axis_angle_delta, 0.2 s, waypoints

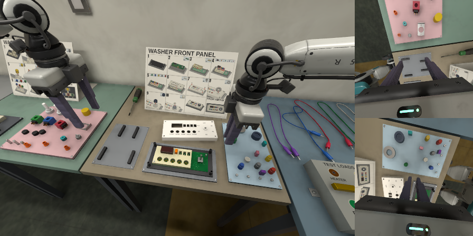R 437 -155 80, 0 1 -100, -100 6 0, 17. L 462 305 148, 0 0 -100, 99 -10 0, 77. Base. Camera 152 3 450, 71 3 -70, 4 -100 0

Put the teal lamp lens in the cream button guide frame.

right position: 0.8 -5.1 0.0; rotation: -0.76 -0.21 0.61 0.8
left position: 0.0 0.0 0.0
base: 0.0 0.0 0.0
